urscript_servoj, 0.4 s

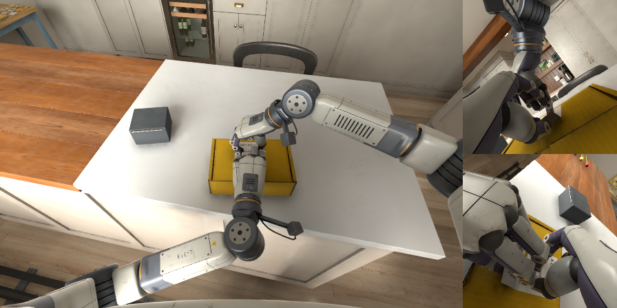R joints 66 37 -74 98 85 -59 -24, 521 -48 94, 0 0 -100, 20 98 0, 24, tips 15 27 124, 24 66 125, 6 67 125, -10 40 66, -22 39 60. L joints 17 11 -70 113 -63 -70 72, 475 -67 109, 79 -9 -60, -60 7 -80, 23, tips 15 -28 125, 23 -66 125, 6 -65 125, -10 -40 66, -21 -39 59. Torso joints 928. Base. Head 0 52. Camera 124 0 592, 62 0 -79, 0 -100 0
servoj([1.1503, 0.6470, -1.2995, 1.7158, 1.4915, -1.0244, -0.4200]) # right
rq_move(191) # right
set_thumb([0.015, 0.027, 0.124]) # right
set_index([0.024, 0.066, 0.125]) # right
set_middle([0.006, 0.067, 0.125]) # right
set_ring([-0.010, 0.040, 0.066]) # right
set_little([-0.022, 0.039, 0.060]) # right
servoj([0.2939, 0.1935, -1.2174, 1.9640, -1.0946, -1.2151, 1.2497]) # left
rq_move(194) # left
set_thumb([0.015, -0.028, 0.125]) # left
set_index([0.023, -0.066, 0.125]) # left
set_middle([0.006, -0.065, 0.125]) # left
set_ring([-0.010, -0.040, 0.066]) # left
set_little([-0.021, -0.039, 0.059]) # left
set_torso([0.928])
set_base([0.000, 0.000, 0.0000])
set_head([-0.0008, 0.9076])

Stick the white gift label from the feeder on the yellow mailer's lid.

servoj([1.1387, 0.6436, -1.3047, 1.7023, 1.4890, -1.0187, -0.4313]) # right
rq_move(193) # right
set_thumb([0.015, 0.028, 0.125]) # right
set_middle([0.006, 0.066, 0.125]) # right
set_little([-0.021, 0.039, 0.059]) # right
servoj([0.2808, 0.1948, -1.2311, 1.9791, -1.1092, -1.2291, 1.2453]) # left
set_index([0.023, -0.065, 0.125]) # left
set_middle([0.006, -0.066, 0.125]) # left
set_ring([-0.010, -0.040, 0.065]) # left
set_little([-0.022, -0.039, 0.059]) # left
